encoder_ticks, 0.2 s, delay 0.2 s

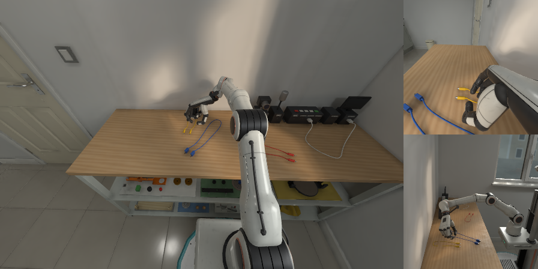R joints -4 51 53 12 105 -95, 676 224 47, -47 16 -86, 35 94 -2, 11, tips 24 43 155, 25 90 156, 9 61 106, -14 57 94, -30 55 85. Torso joints 365. Base. Camera 24 160 614, 70 2 -71, 3 -100 0
2002,2631,2646,2181,3245,968,11,24,43,155,25,90,156,9,61,106,-14,57,94,-30,55,85,365,0,0,2048

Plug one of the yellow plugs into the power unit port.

1970,2729,2508,2137,3327,928,12,24,43,155,25,89,156,9,62,106,-14,57,94,-30,55,85,365,0,0,2048
